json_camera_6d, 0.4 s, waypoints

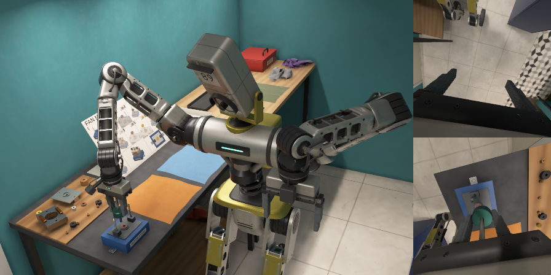R -302 249 1380, 6 88 47, -88 -17 44, 42. L 201 193 956, 7 88 47, 88 17 -44, 110. Base. Camera 970, -7 -88 -47
{"right": {"position": [-0.302, 0.249, 1.380], "rotation": [-0.472, 0.438, -0.765, -0.879, -0.173, 0.444], "gripper": 0.042}, "left": {"position": [0.201, 0.193, 0.956], "rotation": [0.467, -0.445, 0.764, 0.882, 0.171, -0.440], "gripper": 0.110}, "base": [0.000, 0.000, 0.000]}

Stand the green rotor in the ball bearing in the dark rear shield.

{"right": {"position": [-0.292, 0.256, 1.377], "rotation": [-0.473, 0.438, -0.765, -0.879, -0.170, 0.446], "gripper": 0.034}, "left": {"position": [0.201, 0.192, 0.956], "rotation": [0.467, -0.445, 0.764, 0.882, 0.171, -0.440], "gripper": 0.110}, "base": [0.000, 0.000, 0.000]}
